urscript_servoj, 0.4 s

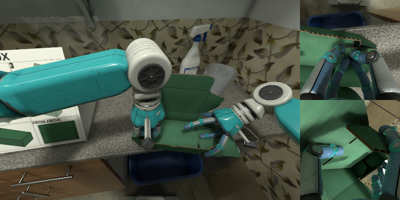R joints 5 10 -4 87 56 -92 -87, 347 -167 26, -9 70 -71, -3 71 70, 82, tips 0 -23 119, 65 0 123, 0 73 123, -73 0 120. L joints 41 10 -64 92 40 -97 33, 332 8 77, 1 1 -100, -73 68 0, 6, tips 0 10 123, 20 0 130, 0 -9 123, -11 0 123. Torso joints 645. Base. Head 0 45. Camera 156 1 382, 71 0 -71, 0 -100 0
servoj([0.0883, 0.1815, -0.0690, 1.5201, 0.9724, -1.6142, -1.5204]) # right
rq_move(89) # right
set_thumb([0.000, -0.023, 0.119]) # right
set_index([0.065, 0.000, 0.123]) # right
set_middle([0.000, 0.073, 0.123]) # right
set_ring([-0.073, 0.000, 0.120]) # right
servoj([0.7186, 0.1661, -1.1130, 1.6027, 0.7067, -1.7010, 0.5804]) # left
rq_move(243) # left
set_thumb([0.000, 0.010, 0.123]) # left
set_index([0.020, 0.000, 0.130]) # left
set_middle([0.000, -0.009, 0.123]) # left
set_ring([-0.011, 0.000, 0.123]) # left
set_torso([0.645])
set_base([0.000, 0.000, 0.0000])
set_head([0.0010, 0.7843])

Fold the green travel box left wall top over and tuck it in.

servoj([0.0948, 0.1824, -0.0722, 1.4885, 0.9749, -1.6142, -1.5415]) # right
rq_move(44) # right
set_thumb([0.000, -0.045, 0.124]) # right
set_index([0.059, 0.000, 0.124]) # right
set_ring([-0.060, 0.000, 0.124]) # right
servoj([0.7059, 0.1591, -1.1171, 1.5584, 0.6992, -1.6608, 0.5668]) # left
rq_move(238) # left
set_index([0.012, 0.000, 0.128]) # left
set_middle([0.000, -0.011, 0.123]) # left
set_ring([-0.009, 0.000, 0.124]) # left
set_base([0.000, 0.000, -0.0002])
